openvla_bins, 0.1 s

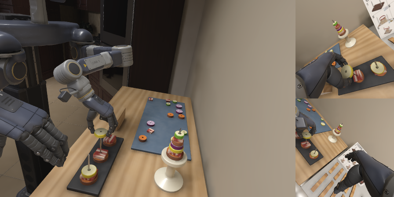R -231 107 345, -13 90 42, 98 4 21, 96, tips 15 -12 123, 21 106 124, 4 106 125, -13 107 122, -28 104 102. L -171 121 646, -12 90 41, -99 -11 -6, 41, tips 15 -17 124, 24 -73 125, 6 -73 126, -10 -42 58, -22 -41 52. Base. Camera 542, 12 -90 -42

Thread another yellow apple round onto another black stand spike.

128 128 128 128 128 128 255 128 128 128 128 128 128 128 128 128 128 128 128 128 128 128 127 134 131 128 128 128 68 128 128 128 128 128 128 128 128 128 128 128 128 128 128 128 128 128 128
